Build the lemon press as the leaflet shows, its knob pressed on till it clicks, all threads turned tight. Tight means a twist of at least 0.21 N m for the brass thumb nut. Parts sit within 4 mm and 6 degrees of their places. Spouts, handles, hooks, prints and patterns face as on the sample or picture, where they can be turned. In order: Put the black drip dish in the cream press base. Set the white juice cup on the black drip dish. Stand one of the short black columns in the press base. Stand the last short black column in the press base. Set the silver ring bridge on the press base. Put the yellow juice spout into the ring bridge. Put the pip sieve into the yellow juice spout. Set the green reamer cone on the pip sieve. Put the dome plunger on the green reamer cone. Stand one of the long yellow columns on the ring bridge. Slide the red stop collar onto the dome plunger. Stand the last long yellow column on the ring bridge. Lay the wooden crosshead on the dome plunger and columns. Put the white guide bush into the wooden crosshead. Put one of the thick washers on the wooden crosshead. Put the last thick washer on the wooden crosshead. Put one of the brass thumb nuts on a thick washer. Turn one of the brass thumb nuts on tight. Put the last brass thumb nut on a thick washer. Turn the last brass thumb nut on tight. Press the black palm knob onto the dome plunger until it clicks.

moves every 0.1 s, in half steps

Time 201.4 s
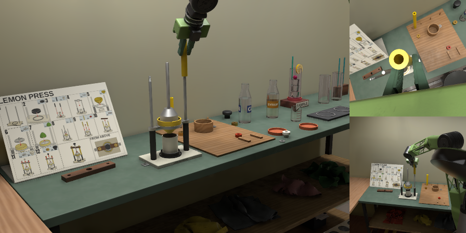C515 R505546624476582552591500542020e625447579

R500550500
R500566500
R500582500
R500592500
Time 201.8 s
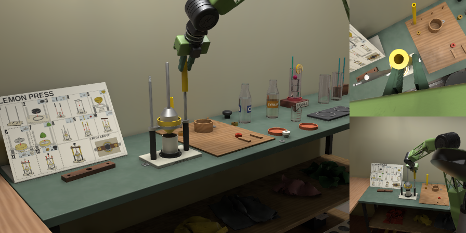C515 R505561624476582552591500542020e620449579

R500594500
R500590500
R500584498
R500566500
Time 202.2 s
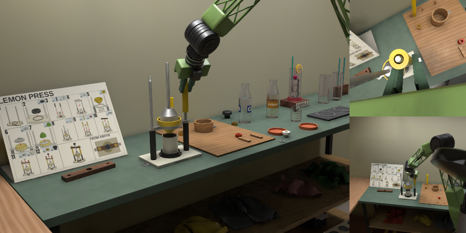C515 R505580624476582552591500542020e610453581

R500546500
R500526500
R498516500
R500506500
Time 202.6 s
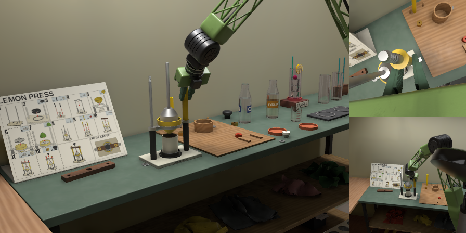C515 R505585624476582552591500542020e605455581

hold
hold
R500500500500500500510
R500500500500500500508
hold
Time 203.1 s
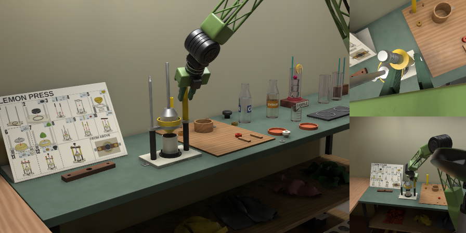C515 R505585624476582552591500542028e605455581

hold
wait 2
R505490492
R509474483
R516450469500502500500
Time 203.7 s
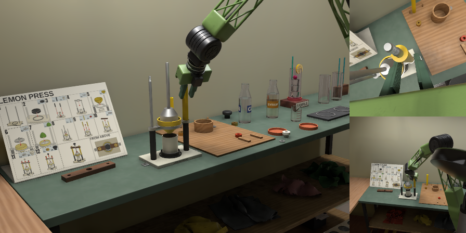C515 R506581622476582552591500542028e607454580

R521432459500504500500
R533428458500510500500
R544438467502514500500
R551466487502514500500
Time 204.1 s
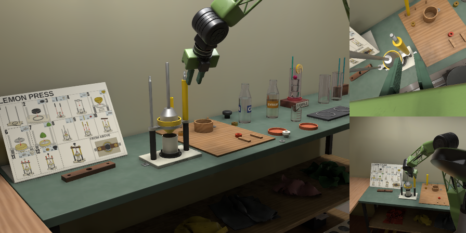C515 R514567614479581554594500535028e619449576

R557494510500512500500
R562528538500514500500
R565552554502518500500
R560566560502520500500
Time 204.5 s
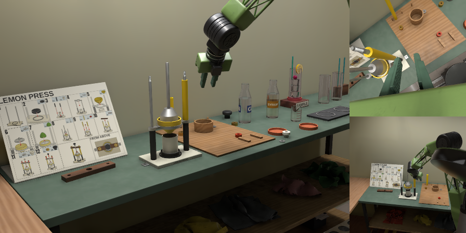C515 R527574623486581557597501524028e624448577

R556572564502520500500
R554574566502518498500
R552576566502518498507
R552574564500520500500
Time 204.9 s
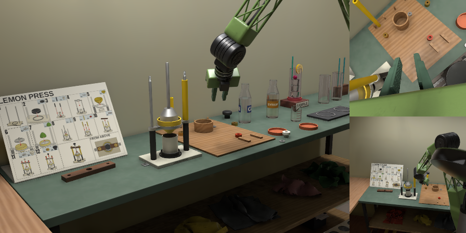C515 R538590637494580559599500510031e617451584

R552574564502520500500
R552574566502520500500
R552574564502520498500
R552574564502518498500
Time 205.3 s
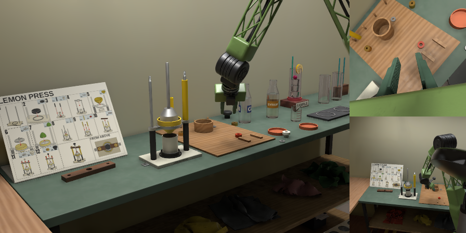C515 R549606650503580561600500496035e606456593

R552574564502518500500
R550570561502518500500
R546564555502518500500
R533546540502512500500
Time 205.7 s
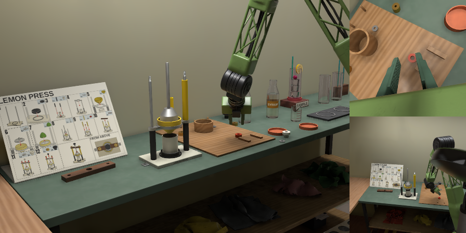C515 R559621663510579561599500483035e596463606

R520530525500508500500
R511512511
hold
hold
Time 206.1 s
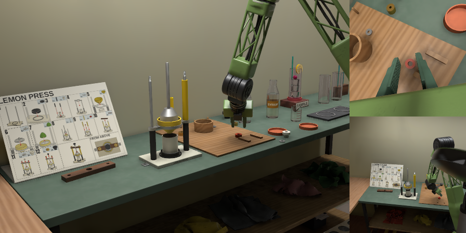C515 R561623665512579560598500481035e593466610

hold
R498512500
R498524498
R498536498
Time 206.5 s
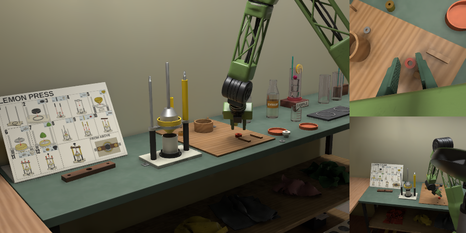C515 R561627665512579560598500481035e591467611

R500540498
R500536500
R500522500
R500510500
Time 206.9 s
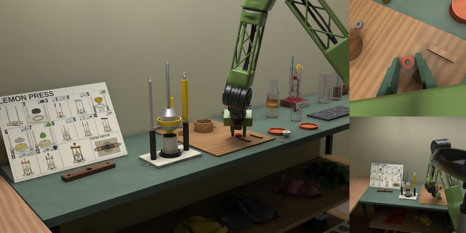C515 R561633665512579560598500481035e585472613

hold
hold
R500500500500500500485
hold
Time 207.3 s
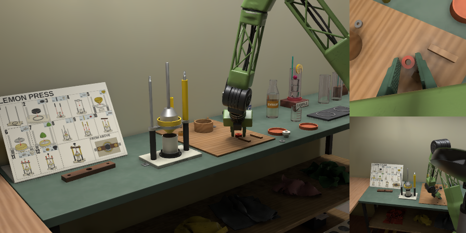C515 R561633665512579560598500481030e584472613

hold
hold
hold
R500500500500500500493
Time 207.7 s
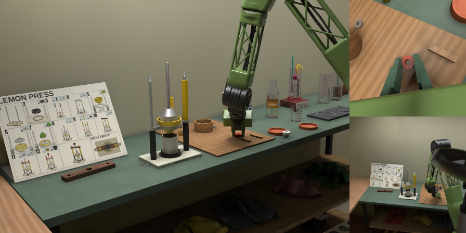C515 R561633665512579560598500481026e584472613

R500498500500500500504
R500486500
R500468500500498500500
R498440500500492500500
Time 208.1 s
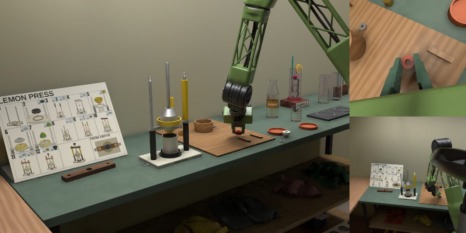C515 R561628665511579560598500482026e587470612

R494418500500486500500
R490400495500482500500
R483396491500482500500
R475396484500482500500
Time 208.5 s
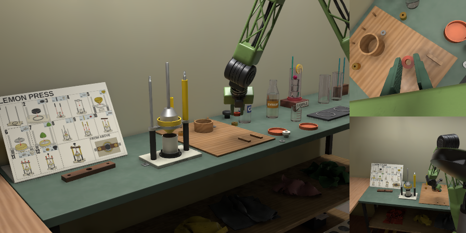C515 R558607663503579561600500495026e606458604

R467398480500482500500
R462400475500480500500
R454406471500480500500
R446412464502480500500
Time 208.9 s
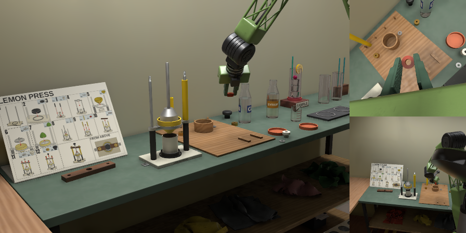C515 R549586658495579561600500509026e622450594

R439418458500482500500
R435424454500480500500
R429430451500480500500
R425434449500480502500
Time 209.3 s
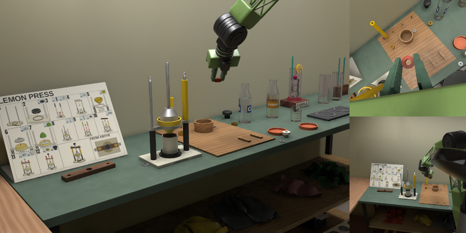C515 R535570647486579560597499523026e629447586

R425436449500482502500
R425436449500480500500
R423438447500480500500
R423438447500480502500
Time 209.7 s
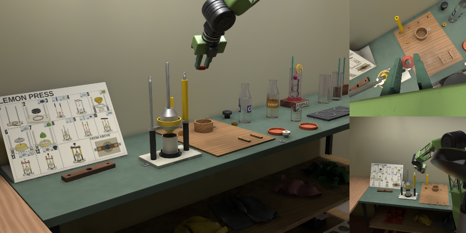C515 R519557636478579557593500536026e630446582

R423438447500480502500
R425438447500480500500
R423442445500480500500
R422448443500482500500
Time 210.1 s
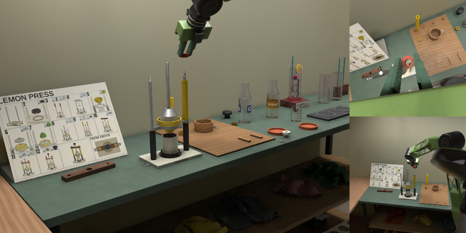C515 R503544624470579553587500549026e627447579

R422458443500482502500
R431478453500484502500
R448498465500488502500
R467516478500490500500
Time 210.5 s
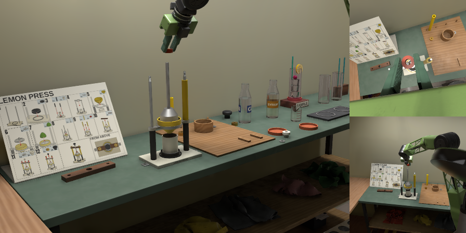C515 R490540615464579550582500558026e621449576

R485526487500492500500
R496518496
hold
hold
hold
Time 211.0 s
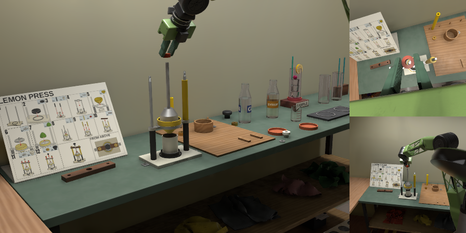C515 R489544614463579549580500560026e619449576

R502510500
R502520502
R500522502
R500518500
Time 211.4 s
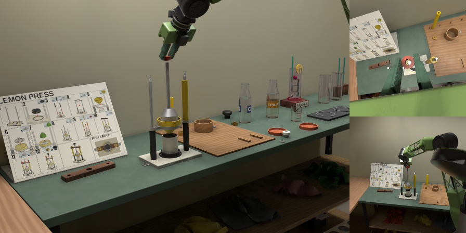C515 R489547614463579549580500560026e618450576

R500516500
R500518500
R500530500
R500544500
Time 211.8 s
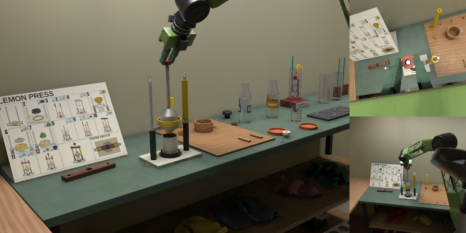C515 R489551614463579549580500560026e616450576

R500566500
R500582500
R500590500
R500592500
